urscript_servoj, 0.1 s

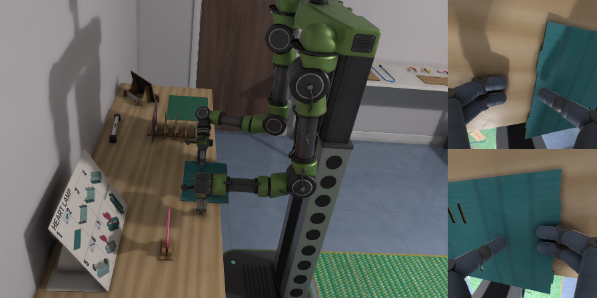R joints 22 -12 97 51 -105 73, 358 -213 8, 0 24 -97, -1 -97 -24, 38, tips 0 -29 130, 12 26 130, -12 26 130. L joints -7 -14 99 54 -82 90, 361 64 6, 0 -24 -97, -1 -97 24, 40, tips 0 29 130, 12 -28 131, -12 -28 131. Torso joints 705. Base. Camera 443 1379 1098, -10 -85 -53, -99 5 10
servoj([0.3925, -0.2058, 1.6987, 0.8851, -1.8283, 1.2715]) # right
rq_move(178) # right
set_thumb([0.000, -0.029, 0.130]) # right
set_index([0.012, 0.026, 0.130]) # right
set_middle([-0.012, 0.026, 0.130]) # right
servoj([-0.1225, -0.2428, 1.7260, 0.9461, -1.4318, 1.5629]) # left
rq_move(175) # left
set_thumb([0.000, 0.029, 0.130]) # left
set_index([0.012, -0.028, 0.131]) # left
set_middle([-0.012, -0.028, 0.131]) # left
set_torso([0.705])
set_base([0.000, 0.000, 0.0000])

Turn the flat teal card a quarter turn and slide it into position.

servoj([0.3951, -0.2040, 1.6916, 0.8859, -1.8280, 1.2680]) # right
rq_move(167) # right
set_thumb([0.000, -0.029, 0.129]) # right
set_index([0.012, 0.032, 0.133]) # right
set_middle([-0.012, 0.032, 0.133]) # right
servoj([-0.1482, -0.2337, 1.7280, 0.9451, -1.4215, 1.5851]) # left
set_middle([-0.012, -0.029, 0.131]) # left
